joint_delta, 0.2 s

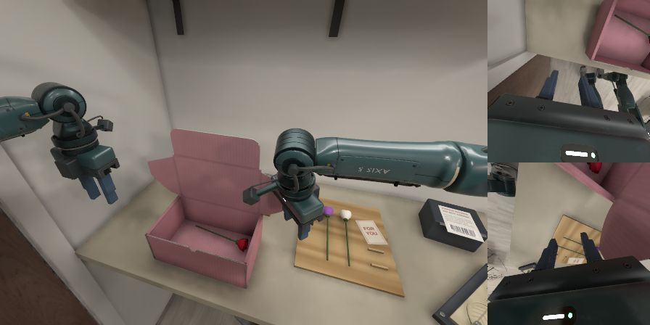R joints 93 29 -93 107 -99 95 -37, 446 -107 175, 16 -16 -97, 91 42 8, 45. L joints 103 59 -96 95 -83 95 -160, 474 326 228, -1 0 -100, -28 -96 0, 40. Torso joints 380. Base. Camera 118 2 549, 84 2 -54, 2 -100 0

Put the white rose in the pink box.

R489594491509488460293500 B500500500
